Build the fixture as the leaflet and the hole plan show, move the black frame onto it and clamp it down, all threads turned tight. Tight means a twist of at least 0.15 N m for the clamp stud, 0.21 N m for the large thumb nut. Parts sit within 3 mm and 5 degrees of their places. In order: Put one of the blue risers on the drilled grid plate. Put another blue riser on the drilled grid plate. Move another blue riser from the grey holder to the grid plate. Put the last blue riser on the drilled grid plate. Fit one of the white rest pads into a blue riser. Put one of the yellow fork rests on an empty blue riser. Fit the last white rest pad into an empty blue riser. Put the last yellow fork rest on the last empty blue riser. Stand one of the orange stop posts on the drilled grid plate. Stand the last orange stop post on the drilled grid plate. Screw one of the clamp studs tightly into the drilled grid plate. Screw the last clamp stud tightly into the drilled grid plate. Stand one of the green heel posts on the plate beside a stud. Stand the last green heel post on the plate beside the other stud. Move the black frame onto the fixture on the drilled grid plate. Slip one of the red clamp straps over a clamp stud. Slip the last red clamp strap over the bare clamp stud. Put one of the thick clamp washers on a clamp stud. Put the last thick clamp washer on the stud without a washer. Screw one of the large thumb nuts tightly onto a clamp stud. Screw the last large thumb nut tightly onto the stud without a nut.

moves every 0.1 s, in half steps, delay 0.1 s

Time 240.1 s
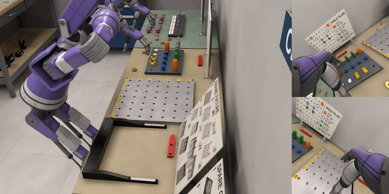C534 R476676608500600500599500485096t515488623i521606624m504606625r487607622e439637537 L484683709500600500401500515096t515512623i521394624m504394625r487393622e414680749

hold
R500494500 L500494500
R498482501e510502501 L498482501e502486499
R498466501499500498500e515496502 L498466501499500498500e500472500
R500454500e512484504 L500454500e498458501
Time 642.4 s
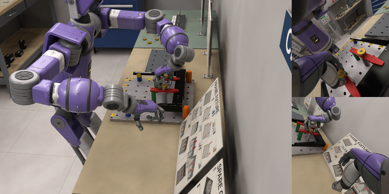C534 R491696490515598508588483545062t515508624i523585625m506585626r490541566e390640473 L508710579499600499590500456022t516473624i524436625m506436625r490457556e500647629

Lt501470487
Lt500481494i498508498m500508497
L501500502t500497500i500501500m500501500
L502500499t500501500i500499500m500499500
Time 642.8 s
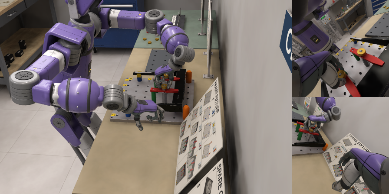C534 R491696490515598508588483545062t515508624i523585625m506585626r490541566e391640473 L508710579499600499590501456022t515473624i524436625m506436625r490457556e500647629

Lt500501500i500499500m500499500
L503500501501498497500t500501500i500498500m500498500
L503500501501494497500t500502500i500498500m500498500
L501500502500476500500t500505500i500494500m500494500r500501503
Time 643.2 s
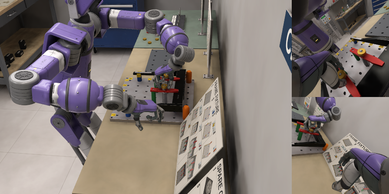C534 R490696490515598508588483545062t515508624i523585625m506585626r490541566e391640473 L509710579500600500590500457027t516475625i524433625m506433625r490457556e500647628

L501500502500438500500t500504500m500494500r500501505e507502542
L501502502500408500500t500502500m501496500r500501506
L501500502500394500500i499500500r500501506e507500592
L501500502500390500500r500501505
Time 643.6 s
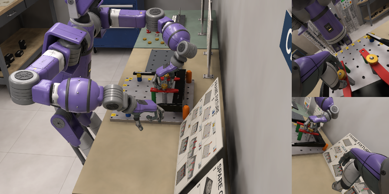C534 R491696490515598508588483545062t515508624i523585625m506585626r490541566e391640473 L509710579500600500600500506036t516479625i524428625m506428625r490458561e501648637

L500498500500392500500t499499500r500501504e495488604
L498500501497392499500
L499498503497392499500e483470595
L501498502497398499500
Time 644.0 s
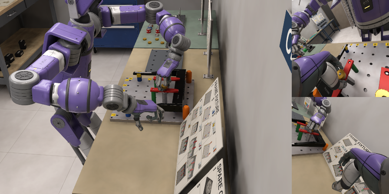C534 R491696490515598508588483545062t515508624i523585625m506585626r490541566e391640473 L509710579501600501565499576035t515478625i523429625m507428625r490459566e500646658

L500498500497412499500e483440545
L499500498497424499500i500499500e487418513
L499498498498436501500
L497498499498450501500
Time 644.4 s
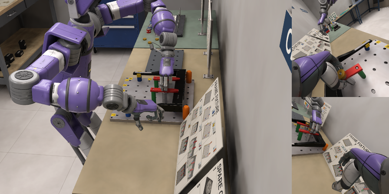C534 R490696490515598508588483545062t515508624i523585625m506585626r490541566e391640473 L509710579500600501506499600035t515478625i523429625m507428625r490459566e497633668

L498498501500460500500
L498500501500466500500e490448469
L498500501500468500500
L500500500500468500500
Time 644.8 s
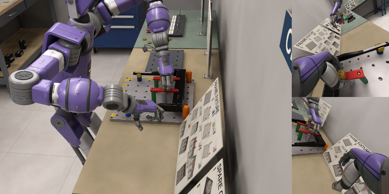C534 R490696490515598508588483545062t515508624i523585625m506585626r490541566e391640473 L508710579500600500477500597035t515478625i523428625m507428625r490459566e495617661

L500500500500464500500e510562539
L500500500500444500500
L500500500500418500500
L503498498499402498500
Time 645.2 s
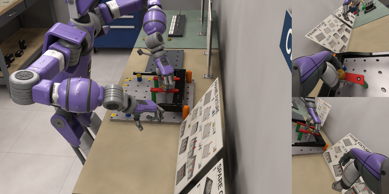C534 R491696490515599508588483545062t515508624i523585625m506585626r490541566e391640473 L508710579499600501444499583035t515478625i523428625m507428625r490459566e496628667

L502500496499394498500e521534435
L501500497500394500500
L499500498502392499500e515520402
L497500499502390499500e509516396
